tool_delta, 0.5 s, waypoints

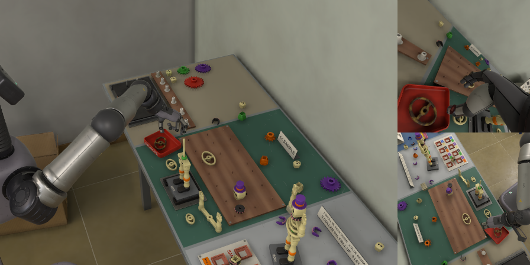R -83 1165 1347, 0 100 -1, 100 0 -3, 54, tips 12 6 105, 20 73 105, 6 73 105, -9 33 55. Base. Camera 1245, 1 66 75, 100 -1 0

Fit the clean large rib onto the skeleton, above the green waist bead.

R446627525500501489501t500500500i500500500m500500500r500500500
